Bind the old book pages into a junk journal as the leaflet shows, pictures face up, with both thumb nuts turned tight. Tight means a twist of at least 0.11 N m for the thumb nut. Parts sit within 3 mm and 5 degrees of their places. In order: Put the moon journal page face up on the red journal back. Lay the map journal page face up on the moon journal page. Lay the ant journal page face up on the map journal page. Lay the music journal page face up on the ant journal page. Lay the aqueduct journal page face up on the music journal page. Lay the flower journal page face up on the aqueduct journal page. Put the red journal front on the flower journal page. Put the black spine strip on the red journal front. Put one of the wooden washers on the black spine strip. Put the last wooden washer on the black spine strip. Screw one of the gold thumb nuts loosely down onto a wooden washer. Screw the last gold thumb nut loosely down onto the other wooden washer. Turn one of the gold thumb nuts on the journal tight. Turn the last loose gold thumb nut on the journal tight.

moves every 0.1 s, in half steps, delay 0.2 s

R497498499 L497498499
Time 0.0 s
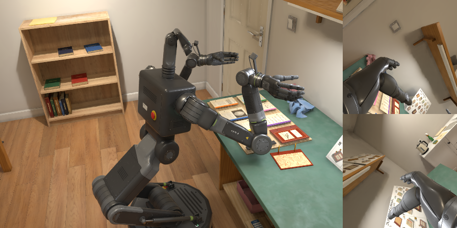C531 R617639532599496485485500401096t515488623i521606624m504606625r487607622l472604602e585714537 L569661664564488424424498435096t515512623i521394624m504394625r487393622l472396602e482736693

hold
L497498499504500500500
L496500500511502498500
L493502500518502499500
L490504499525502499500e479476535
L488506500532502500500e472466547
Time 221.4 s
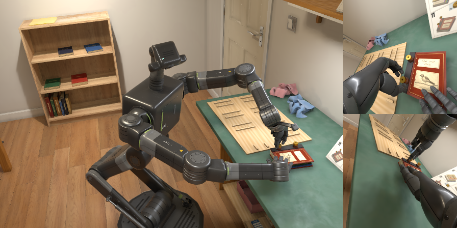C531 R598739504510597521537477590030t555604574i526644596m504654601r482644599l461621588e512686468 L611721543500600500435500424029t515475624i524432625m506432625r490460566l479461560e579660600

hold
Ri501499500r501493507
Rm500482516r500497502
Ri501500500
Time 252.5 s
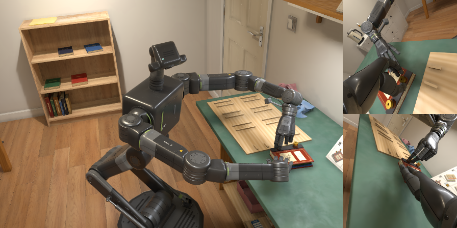C531 R598738504510597521537477590030t555604574i527644597m505653602r482645597l460623585e511686468 L611722542500600500530500595028t515474624i524432625m506432625r490460563l478460557e580677632

Rm500478518 L499498498500412500500r500500502l500501501e491468536
L499496498497414499500
L497498499497412499500r500500501
L500498500500410500500
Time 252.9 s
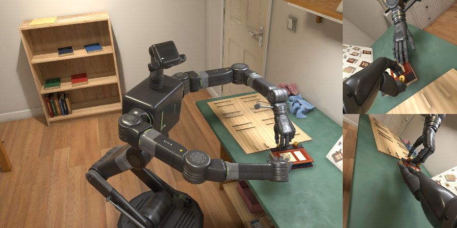C531 R598738504510597521537477590030t555604574i527644597m504654602r482645597l460623585e511686468 L611722543500600501475499597028t515474624i524432625m506432625r490460565l479460559e579673638

L499498498500404500500
L501498497500398500500
L499498498500396500500
L500498500500394500500
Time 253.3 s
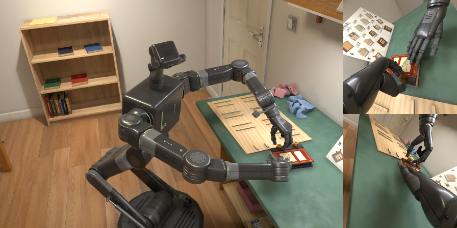C531 R598738504510597521537477590030t555604574i527644597m504653602r482645597l460623585e512686468 L611722543500600500417500556028t515474624i524432625m506432625r490460566l478461560e580669634

L498498501503390501500e508494403
L498498501503390501500
L498498501503390501500e498498397
L497500502503398501500e491484406
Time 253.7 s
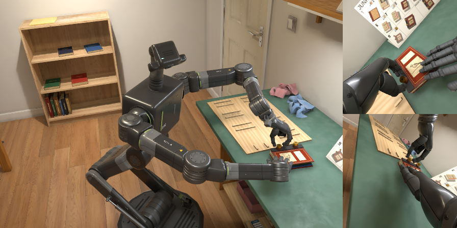C531 R598739504510597521537477590030t555604574i527644597m504653602r482645597l460623585e512686468 L611722543500600499401500485028t515474624i524432625m506432625r490460566l478461560e582668616

L496500500503416501500e486470418
L497498499501440502500e486468441
L498498501501468502500
hold
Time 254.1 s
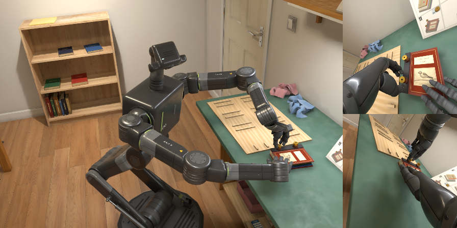C531 R598739504510597521537477590030t555604574i527644597m504653602r482645597l460623585e511687467 L611722543501600500426500433028t515474624i524432625m506432625r490460566l478461560e581665603

hold
hold
Lt500497500i500503500m500504500
Lt500491500i500508500m500510500
Lt500498500i500500501m500501500
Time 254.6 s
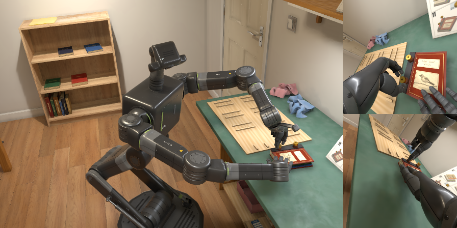C531 R598738504510597521537477590030t555604574i527644597m504653602r482645597l460623585e511687467 L611722543500600500436500423028t515474624i524432625m506432625r490460566l478461560e580663600

Rm500478519 Lt500494499i500501500m500501499r500500498l501500498
Lt501491497i499501499m500500498r500500497
Ll501499497
Lt501489497i499504499m500504499r500500497
